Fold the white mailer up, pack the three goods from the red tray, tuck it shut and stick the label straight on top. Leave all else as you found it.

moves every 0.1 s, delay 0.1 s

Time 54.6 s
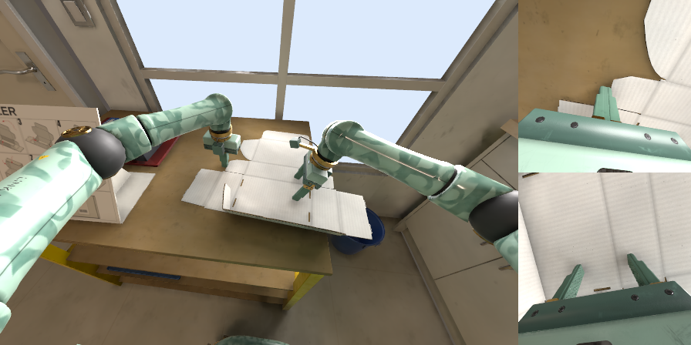C546 R529610341466594507520500598079e599562285 L469612368495600502598505479000e426551312

L506492500508501490500
L507491500507502487500
L508490499506503485500
L509489499506503484500
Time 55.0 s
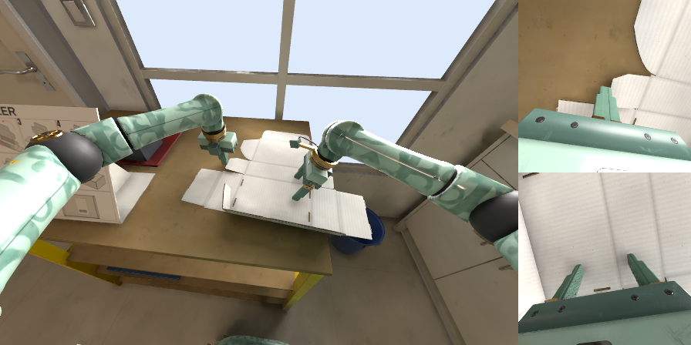C546 R529610341466594508520500598079e599562285 L469608368508599514597495478000e416551309

L511488498504503484500
L512489498502504486500
L510493498501503491500
hold
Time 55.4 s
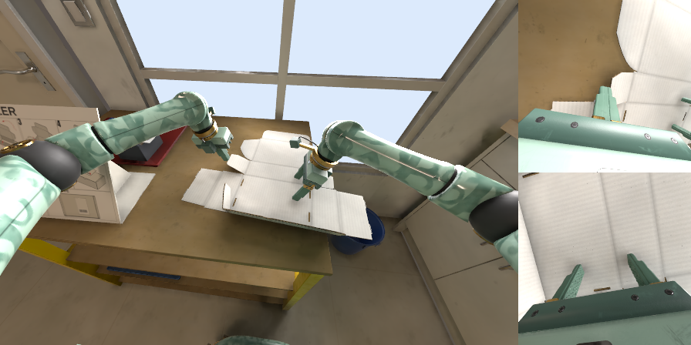C546 R530610341466594508521500598079e599562285 L472603368528594519594478473000e407553305

hold
L504504499499501499500
L505503499
L513497497
L523490495
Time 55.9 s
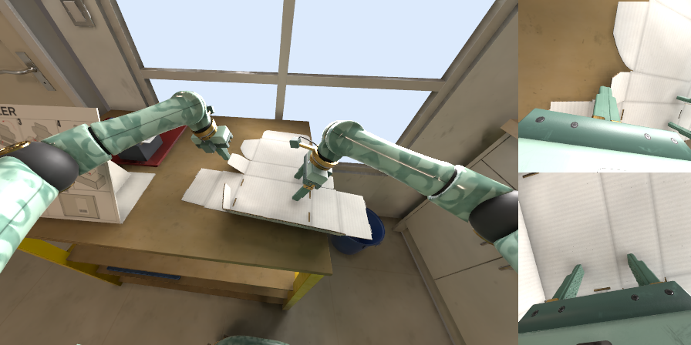C546 R530610341466594508521500598079e599562285 L472602368529593520593476473000e406553305

L532490493
L536497492
L533499494
L531503494
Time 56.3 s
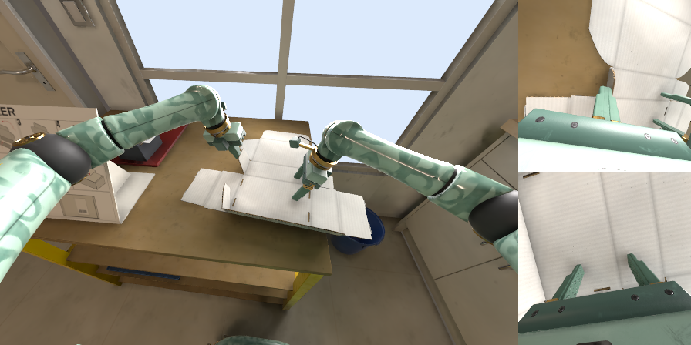C546 R529610341466594508520500598079e599562285 L484598365530594519593476473000e412551307

L530510494
L527516495
L521521496
L516522498
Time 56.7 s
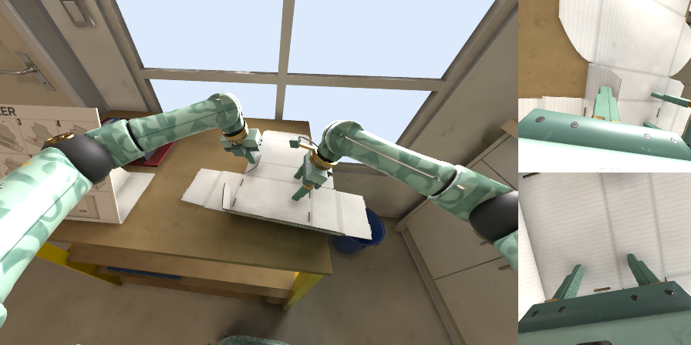C546 R529610341466594508520500598079e599562285 L496602362530593519593476472000e420553310

L510518499
L503510500
L494493503
L483477505499500501500
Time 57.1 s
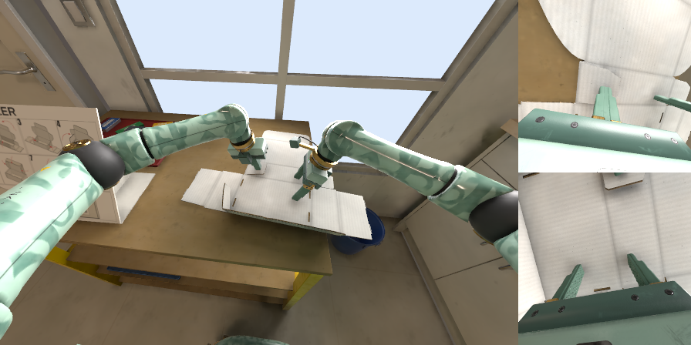C546 R529610341466594508520500598079e599562285 L499608361530593519593476472000e423556310

L468471507498498507500
L454476507496497514500
L446487498494497517500
L443498488492498517500
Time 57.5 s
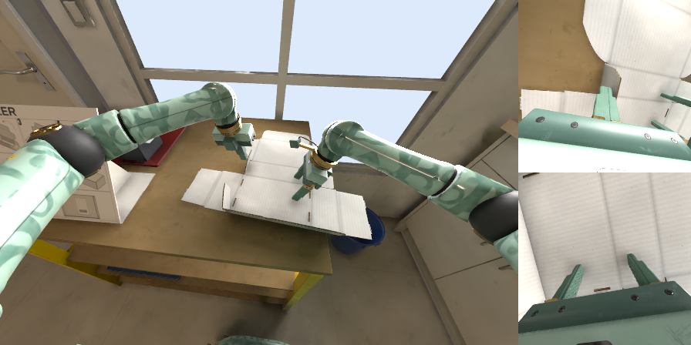C546 R529610341466594508520500598079e599562285 L484597363518597517596487476000e418549310

L443505483492499513500
L444509483493499510500
L445511483493499507500
L446513483494500505500
